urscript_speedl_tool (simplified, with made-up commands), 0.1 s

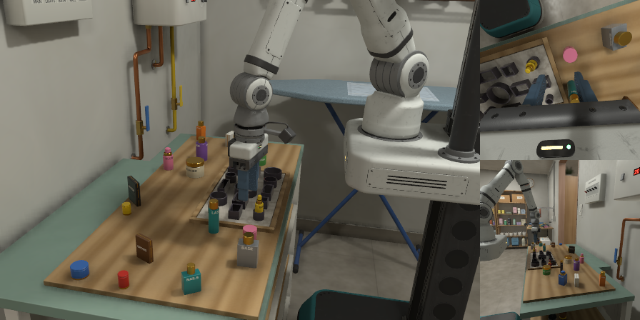R 28 421 886, 0 100 0, -39 0 -92, 47. Base. Camera 544, 1 37 93, 100 -2 0

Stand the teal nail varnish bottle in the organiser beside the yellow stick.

speedl(in_tool([0.003, 0.202, 0.013, 0.01, -0.01, 0.74]), a=5)
rq_move(146)
set_base([0.000, 0.000, 0.00])
